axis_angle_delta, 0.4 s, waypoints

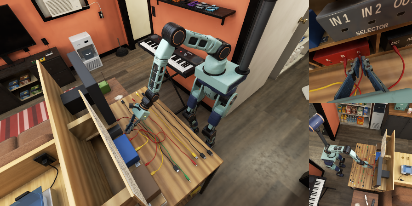R 710 -79 73, 76 -2 -64, -2 -100 0, 10. Base. Camera 800 487 889, -32 -58 -74, -80 59 -11

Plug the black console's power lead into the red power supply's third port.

position: 1.6 -0.1 0.1; rotation: -0.16 -0.99 0.03 0.5; gripper: 0.0
